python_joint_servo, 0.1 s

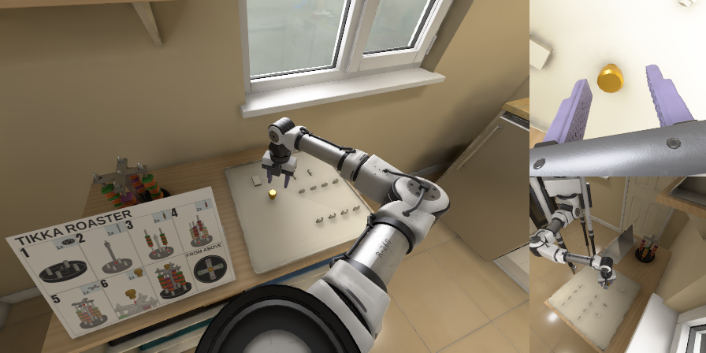R joints 46 88 -94 100 87 -86 -113, 756 33 85, 0 0 -100, -23 -97 0, 52. Torso joints 667. Base. Head 8 47. Camera 248 11 658, 67 10 -73, 14 -99 0
arm.servo_j([0.807, 1.535, -1.639, 1.740, 1.523, -1.506, -1.970])
arm.gripper.move(0.052)
torso.move(0.667)
base.move(0.000, 0.000, 0.000)
head.move(0.141, 0.822)

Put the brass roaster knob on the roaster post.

arm.servo_j([0.807, 1.533, -1.638, 1.747, 1.521, -1.508, -2.015])
